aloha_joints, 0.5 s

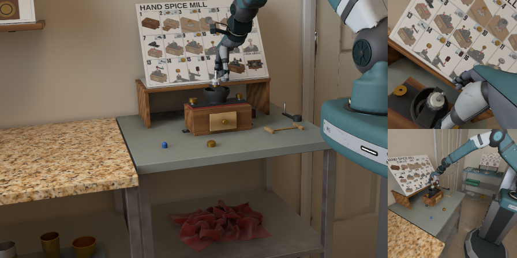R joints 84 41 83 18 13, 156 -678 1013, 13 -1 -99, -7 -100 0, 96, tips 16 -11 123, 20 105 124, 4 99 126. Torso joints 672. Base. Camera 605 750 1273, -23 -93 -28, -97 25 -5
[1.463, 0.718, 1.449, 0.319, 0.218, 1.00, 0.016, -0.011, 0.123, 0.020, 0.105, 0.124, 0.004, 0.099, 0.126, 0.672, 0.000, 0.000, 0.000]

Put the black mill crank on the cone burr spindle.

[1.493, 0.719, 1.485, 0.278, 0.211, 0.78, 0.016, 0.003, 0.125, 0.021, 0.092, 0.125, 0.004, 0.091, 0.125, 0.672, 0.000, 0.000, 0.000]
